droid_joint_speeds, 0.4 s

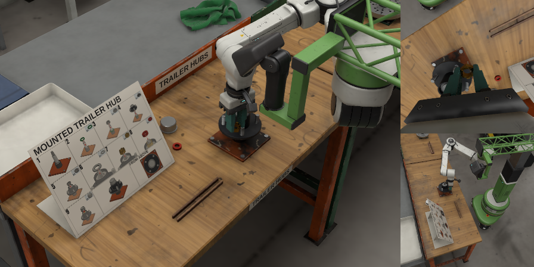R joints 50 100 -100 124 -87 76 -96, 664 55 141, 0 0 -100, 21 98 0, 29. Torso joints 442. Base. Camera -147 1054 1280, 51 -53 -68, -72 -69 0

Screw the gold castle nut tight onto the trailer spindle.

[0.24, 0.05, 0.15, -0.10, 0.13, 0.11, -1.45, 0.79, 0.000, 0.000, 0.000, 0.000]
